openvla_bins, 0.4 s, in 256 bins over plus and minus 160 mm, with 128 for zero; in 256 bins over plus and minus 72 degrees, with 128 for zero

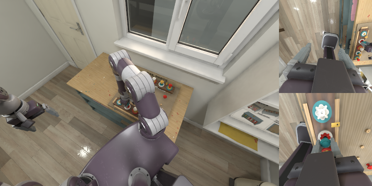R -106 99 907, 0 54 84, 43 -76 48, 34. L -452 133 500, 0 54 84, 73 -57 37, 94. Base. Head -43 57. Camera 905, 0 -54 -84

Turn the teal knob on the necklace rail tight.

127 128 128 128 174 200 76 128 128 128 128 128 128 255 128 128 128 128 128
